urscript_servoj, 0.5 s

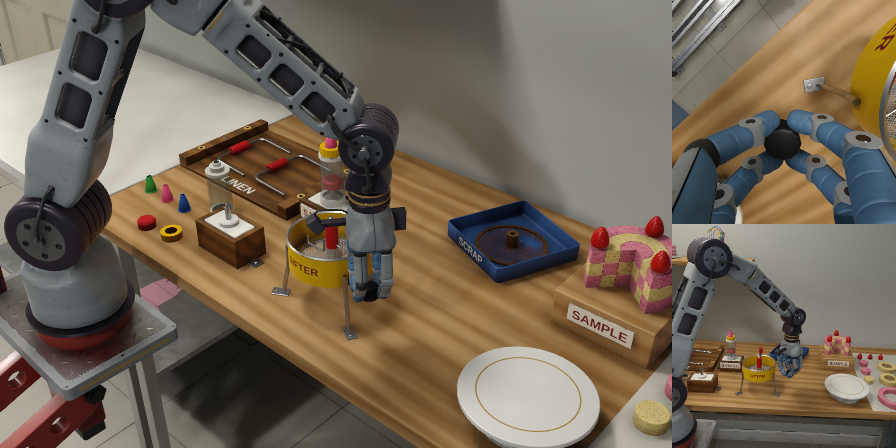R joints 55 19 113 0 48 -108, 575 -393 127, 0 0 -100, 60 80 0, 5, tips 18 -11 146, 18 11 146, -18 8 146, -18 -8 146. Torso joints 373. Camera -123 -1047 853, 59 61 -54, 71 -71 -2
servoj([0.9534, 0.3346, 1.9688, 0.0036, 0.8407, -1.8815])
rq_move(244)
set_thumb([0.018, -0.011, 0.146])
set_index([0.018, 0.011, 0.146])
set_middle([-0.018, 0.008, 0.146])
set_ring([-0.018, -0.008, 0.146])
set_torso([0.373])

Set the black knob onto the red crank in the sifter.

servoj([0.7979, 0.1786, 1.9949, 0.0064, 0.9744, -2.5336])
rq_move(246)
set_thumb([0.018, -0.010, 0.145])
set_index([0.018, 0.009, 0.146])
set_middle([-0.018, 0.010, 0.146])
set_ring([-0.018, -0.009, 0.146])
